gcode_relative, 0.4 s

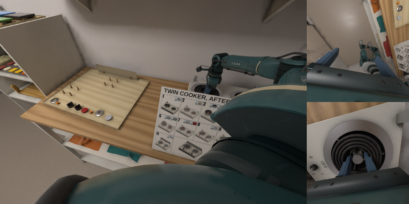R 374 -634 81, 1 0 -100, 63 -77 0, 37. L 328 295 493, 0 0 -100, 0 -100 0, 110. Base. Head -34 46. Camera 96 -46 564, 58 -39 -72, -56 -83 0

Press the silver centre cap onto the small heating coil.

T1 G91 G1 X0.1 Y0.0 Z2.0 A0.0 B0.0 C0.0 S43.8
